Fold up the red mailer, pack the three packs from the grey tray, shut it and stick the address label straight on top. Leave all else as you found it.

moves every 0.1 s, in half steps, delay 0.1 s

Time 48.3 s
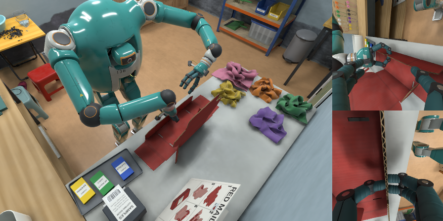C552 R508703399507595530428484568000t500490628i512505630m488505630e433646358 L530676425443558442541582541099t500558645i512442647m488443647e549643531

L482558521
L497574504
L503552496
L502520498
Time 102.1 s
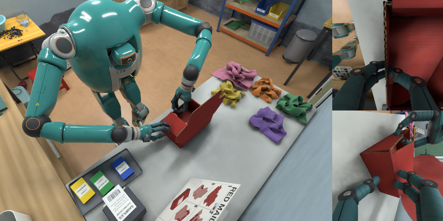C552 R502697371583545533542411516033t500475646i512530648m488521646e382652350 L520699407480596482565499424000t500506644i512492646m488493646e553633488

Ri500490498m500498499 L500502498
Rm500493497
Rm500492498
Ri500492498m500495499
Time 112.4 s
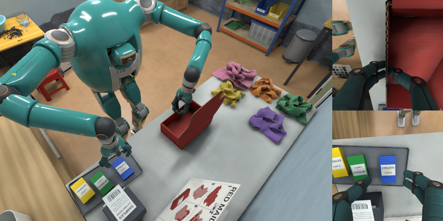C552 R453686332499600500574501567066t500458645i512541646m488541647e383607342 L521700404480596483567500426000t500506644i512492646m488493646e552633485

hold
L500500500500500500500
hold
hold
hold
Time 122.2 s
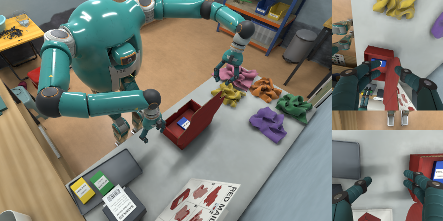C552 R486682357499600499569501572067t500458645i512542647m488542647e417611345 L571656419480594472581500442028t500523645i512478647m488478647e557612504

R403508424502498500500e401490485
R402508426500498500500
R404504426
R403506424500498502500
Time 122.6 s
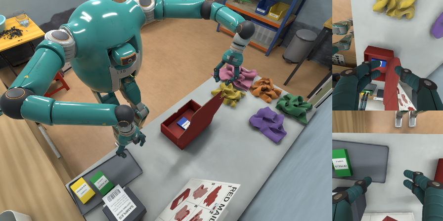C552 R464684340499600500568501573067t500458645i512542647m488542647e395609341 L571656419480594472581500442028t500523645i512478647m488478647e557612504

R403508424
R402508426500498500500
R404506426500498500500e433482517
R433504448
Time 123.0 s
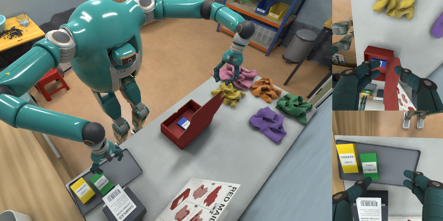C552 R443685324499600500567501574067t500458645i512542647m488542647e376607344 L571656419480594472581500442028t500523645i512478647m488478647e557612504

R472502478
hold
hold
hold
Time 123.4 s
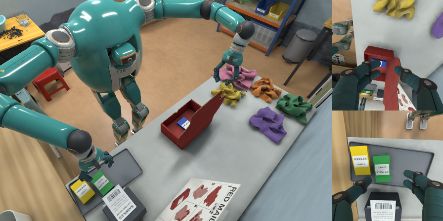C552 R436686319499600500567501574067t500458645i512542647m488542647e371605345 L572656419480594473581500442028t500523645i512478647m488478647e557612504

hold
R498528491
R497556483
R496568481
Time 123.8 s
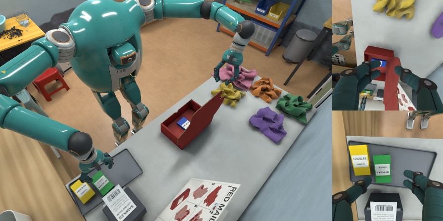C552 R436689318499600500567501574067t500458645i512542647m488542647e371606345 L571656419480594472581500442028t500523645i512478647m488478647e557612504

R495564483500498500500
R496552489
R498538498
R504522503
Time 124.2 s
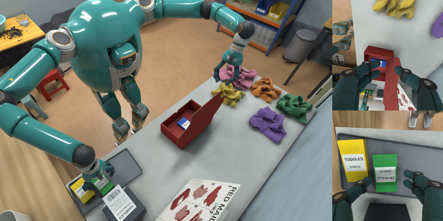C552 R435702315499600500566501575067t500458645i512542647m488542647e374612344 L571656419480594472581500442028t500523645i512478647m488478647e557612504

R507512507
R507510507
R505512507
R503514505
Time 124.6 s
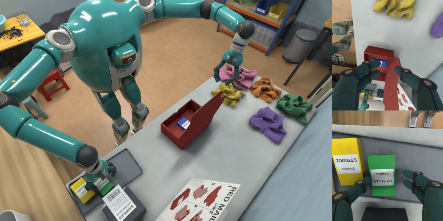C552 R436705316499600500566501575067t500457645i512542647m488542647e375614343 L571656419480594472581500442028t500523645i512478647m488478647e557612504

R503516505t500501501
Rt500502501
hold
Rt500503501
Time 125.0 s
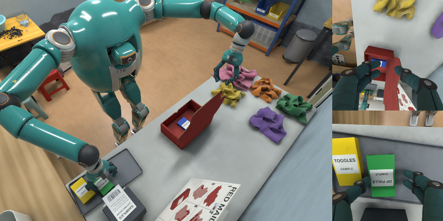C552 R437706317498600498567503574069t500456645i512542647m488542647e376615343 L571656419480594472581500442028t500523645i512478647m488478647e557612504

hold
R500512502t500504501
R498504500
R497496493
R506496481t500503501e509496498
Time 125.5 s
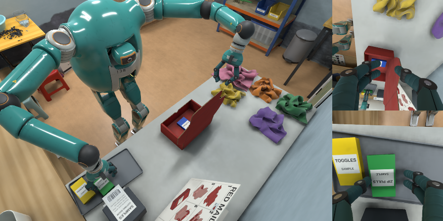C552 R436705316498600498567503574067t500458645i512542647m488542647e376615343 L571656419480594472581500442028t500523645i512478647m488478647e557612504

R514500470
R513504476t500499500
R507508485
R503516496
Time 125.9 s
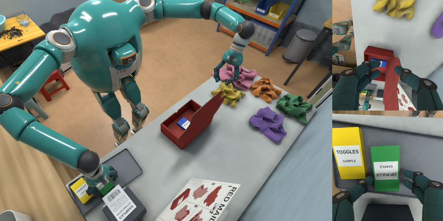C552 R438705311499600500566501575064t500460646i512542647m488542647e379615343 L572656419480594472581500442028t500523645i512478647m488478647e557612504

R500516500t500499500
R498510500
hold
Ri500499500
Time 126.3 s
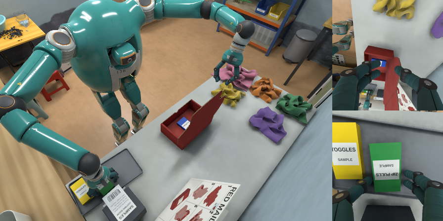C552 R439707311499600500566500575066t500459646i512542647m488542647e380617342 L571656419480594472581500442028t500523645i512478647m488478647e557612504

Rm500499500
Rt500504500i500496500m500496500
R498502500t500505500i500495500m500495500
R498500498m500495500
Rt500505499i500495500m500495500
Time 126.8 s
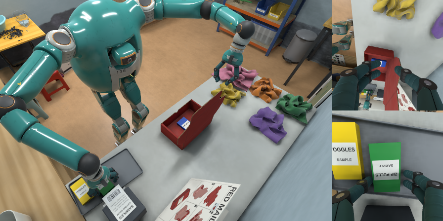C552 R439707311500600500566500575061t500461646i512540647m488540647e380617342 L571656419480594472581500442028t500523645i512478647m488478647e557612504

Rt500506499i500495500m500495500
R500500500i500495500m500495500
Rt500501500i500499500m500499500
Rt500508498i500494499m500494499
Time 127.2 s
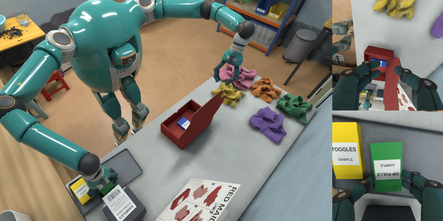C552 R439707311499600500567501575053t500465645i512536647m488536647e380617342 L571656419480594472581500442028t500523645i512478647m488478647e557612504

Rt500517496i500488498m500488498
Rt500523493i500483496m500483496
R500494502t500521494
R496472509t500522494i500481496m500481496
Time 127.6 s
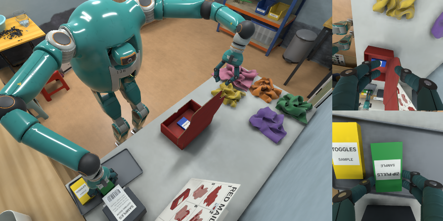C552 R439707311499600500566501575050t500468645i512535646m488535646e380617342 L571656419480594472581500442028t500523645i512478647m488478647e557612504

R498446520
R515434538
R538434556500502500500
R558440568
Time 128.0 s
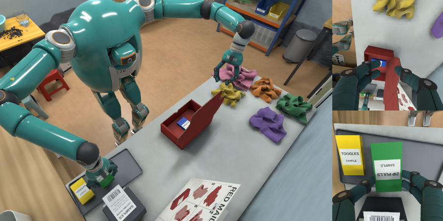C552 R441696317499600499567501575049t500468645i512534646m488534646e377612343 L571656419480594472581500442028t500523645i512478647m488478647e557612504

R569444575e538480495
R579456577502502500500e556488493
R585470576e569498493
R589486575500502500500e580508495
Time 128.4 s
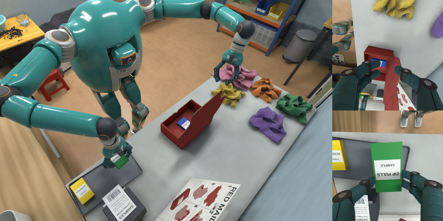C552 R457685333499600500568501574049t500468645i512534646m488534646e384608342 L571656419480594472581500442028t500523645i512478647m488478647e557612504

R594490573500502500500e588510499
R596494574502502500500e595512504
R597494576e598512511
R598492574500502498500e598508519
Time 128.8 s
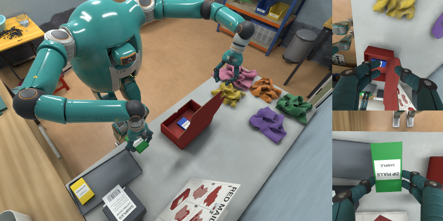C552 R477683349498600500569501573049t500468645i512534646m488534646e403610342 L571656419480594473581500442028t500523645i512478647m488478647e557612504

R596496574500504498500
R596496574
R596496572500502500500
R598498570
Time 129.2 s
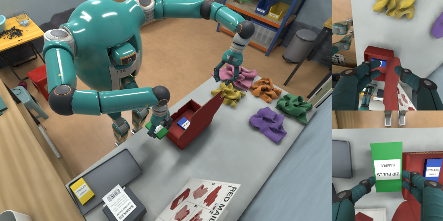C552 R499682365499600500570501571049t500468645i512534646m488534646e425612347 L571656419480594473581500442028t500523645i512478647m488478647e557612504

R599504566e600506562
R599510564498502498500
R596520560
R584542547
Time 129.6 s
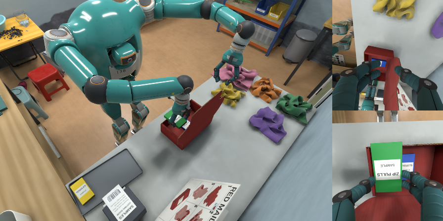C552 R520683379499600500571501570049t500468645i512534646m488534646e447614361 L571656419480594473581500442028t500523645i512478647m488478647e557612504

R569562534
R544572517
R522572504
R509560498
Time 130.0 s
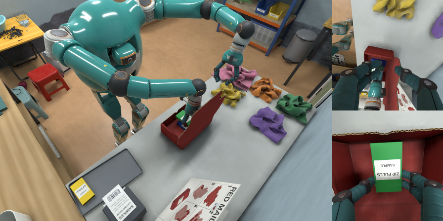C552 R533696386499600500571501570049t500468645i512534646m488534646e461623377 L572656419480594473581500442028t500523645i512478647m488478647e557612504

R502546498
R500524498500500500500
hold
hold
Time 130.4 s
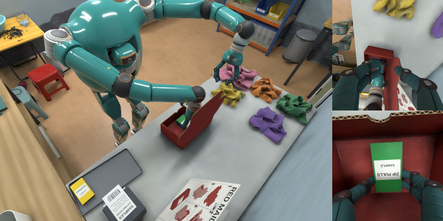C552 R534704385499600500571501570049t500468645i512534646m488534646e462629381 L571656419480594472581500442028t500523645i512478647m488478647e557612504

hold
Rt500511498i500491499m500491499
Rt500499500i500499500m500499500
Rt500499500i500501500m500501500
Rt500498500i500503500m500503500
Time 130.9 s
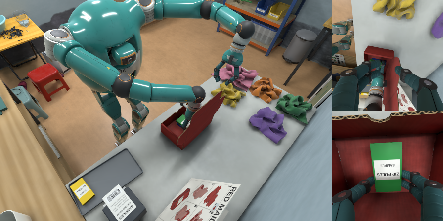C552 R534704385499600500571501570052t500465645i512535646m488535646e462629381 L571656419480594472581500442028t500523645i512478647m488478647e557612504

Rt500498500i500504500m500504500
Rt500493500i500506500m500506500
hold
Ri500502500m500502500
hold
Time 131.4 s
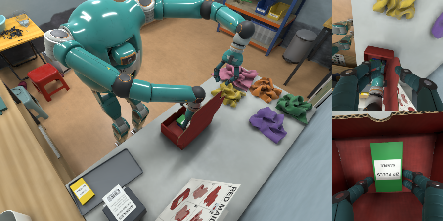C552 R534704385499600500571501570064t500460645i512541646m488541646e462629381 L571656419480594472581500442028t500523645i512478647m488478647e557612504

hold
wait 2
R500484502
R500458502e499468485
R494432501
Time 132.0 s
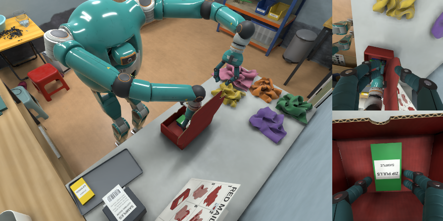C552 R534702386499600500571501570066t500458645i512541646m488541646e462628380 L572656419480594472581500442028t500523645i512478647m488478647e557612504

R487414502
R473416493
R448440475
R425466459
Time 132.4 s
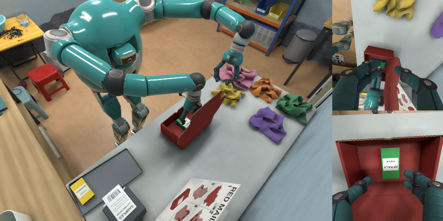C552 R529685385499600499571501570066t500458645i512541646m488541646e459618373 L572656419480594472581500442028t500523645i512478647m488478647e557612504

R409482445e418478421
R402490440e409480425
R402494440e405484432
R402500438
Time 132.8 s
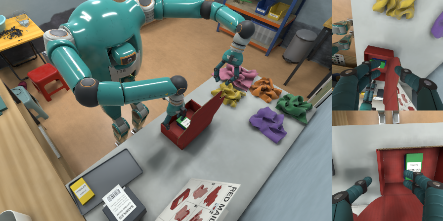C552 R509681373500600499571501570066t500458645i512541646m488541646e441612356 L571656419480594472581500442028t500523645i512478647m488478647e557612504

R405498432
R408500431
R408506431
R408508427e403488477
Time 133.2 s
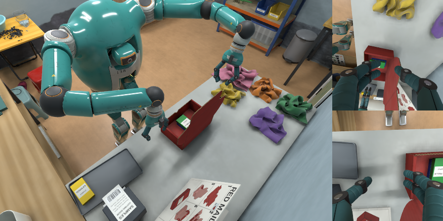C552 R488681359499600500571501570066t500458645i512541646m488541646e420611345 L571656419480594472581500442028t500523645i512478647m488478647e557612504

R410506427500498500500
R410504427
R410508427
R410506427
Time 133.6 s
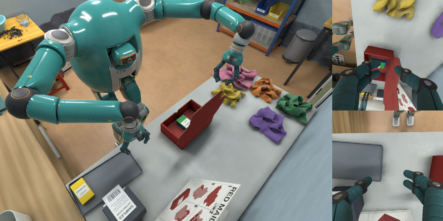C552 R468682343500600500571500571066t500458645i512541646m488541646e398609342 L571656419480594472581500442028t500523645i512478647m488478647e557612504

R408506427
R408506429e427484510
R410506429e432482513
R410506427e440486515
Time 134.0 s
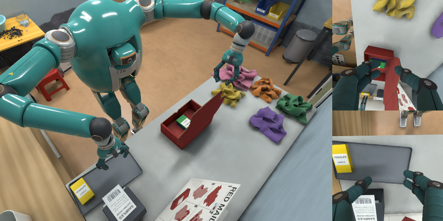C552 R448683328500600500570500571066t500458645i512541646m488541646e380607343 L571656419480594472581500442028t500523645i512478647m488478647e557612504

R408506427
R410504427500500500500
R410508429
R429504445
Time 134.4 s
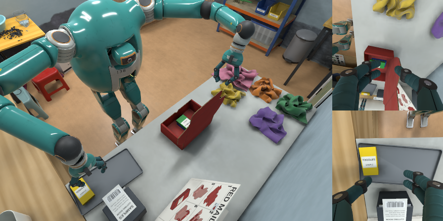C552 R428685312500600500570500571066t500458645i512541646m488541646e368604346 L571656419480594472581500442028t500523645i512478647m488478647e557612504

R467502473
R493500495
hold
R500500500
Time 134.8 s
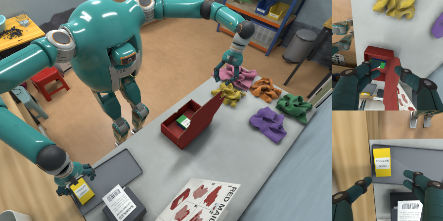C552 R421685307500600500570500571066t500458645i512541646m488541646e364604348 L571656419480594472581500442028t500523645i512478647m488478647e557612504

R499516496
R498546491
R496568487
R497574485
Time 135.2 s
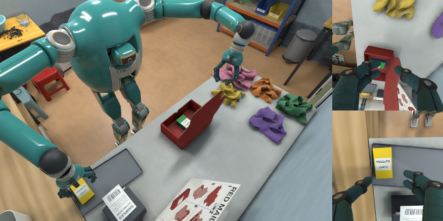C552 R421692305500600500571500571066t500458645i512541646m488541646e365606347 L571656419480594472581500442028t500523645i512478647m488478647e557612504

R496562489e518524491
R497544495e513514494
R500526500
R500516500
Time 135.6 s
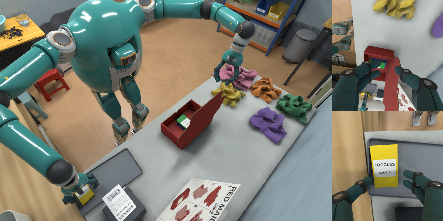C552 R420704303500600500571500571066t500458645i512541646m488541646e369611345 L571656419480594472581500442028t500523645i512478647m488478647e557612504

R500512500
R502508500
R505504505
R509502508
